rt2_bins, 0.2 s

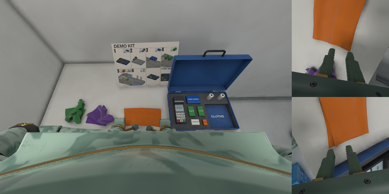R 244 -97 57, 48 0 -88, 88 1 48, 24. L 248 134 57, 47 2 -88, -88 -1 -47, 24. Base. Head 0 63. Camera 84 0 741, 45 0 -89, 0 -100 0

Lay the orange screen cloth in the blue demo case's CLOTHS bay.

0 130 128 132 128 133 129 193 129 127 132 125 132 129 193 128 128 128 128 128
